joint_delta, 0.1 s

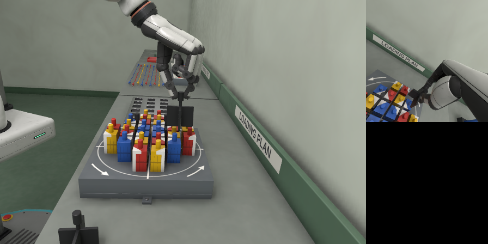R joints -5 9 98 9 39 -38, 691 123 263, 8 3 -100, 93 36 8, 2, tips 21 49 176, 23 81 178, 9 64 89, -15 60 79, -31 59 72. Torso joints 461. Camera 907 -492 443, -29 88 -37, 94 34 7

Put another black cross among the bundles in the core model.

R500468544532511448498t501510497i502490497m500500500r500500499l501500500
